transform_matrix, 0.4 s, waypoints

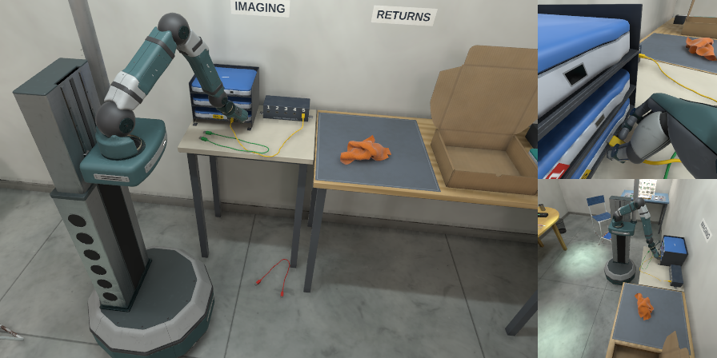R 332 525 842, -32 54 -78, 95 16 -28, 9, tips 18 15 126, 20 39 113, 6 40 64. Base. Camera 629 -952 1740, -7 77 -64, 99 11 2
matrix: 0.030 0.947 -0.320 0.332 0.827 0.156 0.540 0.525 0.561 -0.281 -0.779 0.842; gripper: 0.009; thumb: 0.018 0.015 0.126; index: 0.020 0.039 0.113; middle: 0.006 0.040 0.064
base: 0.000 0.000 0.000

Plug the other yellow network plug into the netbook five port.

matrix: 0.029 0.947 -0.321 0.332 0.827 0.157 0.539 0.528 0.561 -0.281 -0.778 0.841; gripper: 0.000; thumb: 0.021 0.026 0.125; index: 0.019 0.034 0.110; middle: 0.006 0.041 0.064
